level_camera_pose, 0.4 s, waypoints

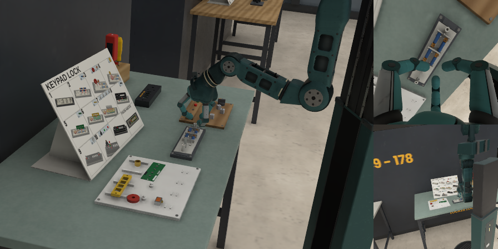R 92 658 1532, -7 98 17, 97 11 -20, 29, tips 0 -23 136, 19 11 136, -20 11 137. Base. Camera 744, 4 40 91, 100 -9 0
R523664633493598517597511480029t500500500i500500500m500500500 B500500500

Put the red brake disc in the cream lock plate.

R523661633493598517597510480030i501500500m499500500
